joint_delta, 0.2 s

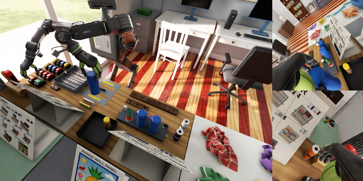R joints 93 75 -100 104 -115 53 -139, 511 -394 162, -1 -1 -100, 100 -6 -1, 55, tips 15 12 124, 21 82 125, 4 82 125, -12 82 122, -28 84 110. L joints 136 17 -130 76 115 -113 140, 488 220 401, 1 -1 -100, 23 -97 1, 51, tips 15 -14 124, 21 -79 125, 4 -81 125, -13 -73 122, -27 -76 109. Torso joints 361. Base. Camera 895 674 891, -63 -28 -72, -45 89 5

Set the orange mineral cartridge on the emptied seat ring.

R491454505435517488481501t500500500i500501500m500500500r500500500 L499499500498500500499485t502461489i499522495m502514497r501504499l500500500 B500500500
